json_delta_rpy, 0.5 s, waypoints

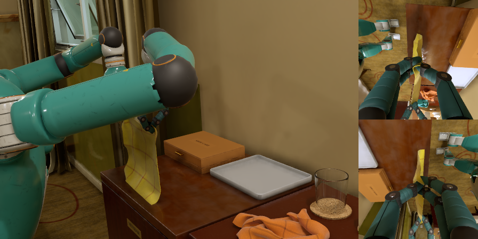R 433 -104 220, -1 26 -97, -100 0 1, 0, tips 0 2 143, 12 8 144, -12 -2 145. L 434 95 219, 0 -17 -99, 100 1 -1, 0, tips 0 1 145, 12 -1 146, -12 -6 148. Base. Camera -37 -1070 520, 48 84 -26, 85 -51 -7

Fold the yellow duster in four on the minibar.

{"right": {"position": {"x": 42.0, "y": -0.8, "z": -35.7}, "rotation": {"roll": -0.1, "pitch": -2.5, "yaw": 0.1}, "thumb": {"thumb_x": 0.0, "thumb_y": 22.8, "thumb_z": -16.4}, "index": {"index_x": 0.0, "index_y": -17.4, "index_z": -9.3}, "middle": {"middle_x": 0.0, "middle_y": -19.3, "middle_z": -12.4}}, "left": {"position": {"x": 41.7, "y": 0.5, "z": -36.2}, "rotation": {"roll": 0.2, "pitch": -2.4, "yaw": -0.3}, "thumb": {"thumb_x": 0.0, "thumb_y": -28.6, "thumb_z": -20.7}, "index": {"index_x": 0.0, "index_y": 22.3, "index_z": -13.4}, "middle": {"middle_x": 0.0, "middle_y": 26.8, "middle_z": -15.5}}}
